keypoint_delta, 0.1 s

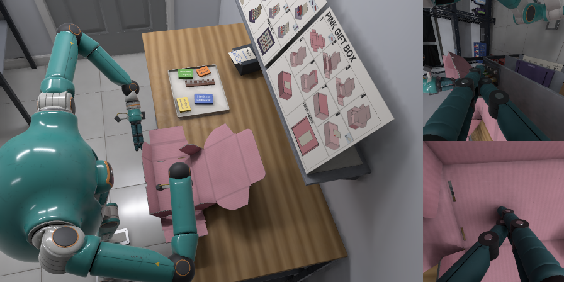R -39 1273 506, -1 100 6, -21 -6 98, 0, tips 0 23 142, 12 15 156, -12 18 157. L -218 1278 730, 18 52 -83, -12 85 51, 0, tips 0 -21 143, 12 -24 158, -12 -24 158. Base. Camera 2120, 6 86 51, 100 -7 0

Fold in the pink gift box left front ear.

R500511499501500494501501494t500514490i500465487m500495499 L521490498498504503499505503t500487491i500510499m500510499 B500500500
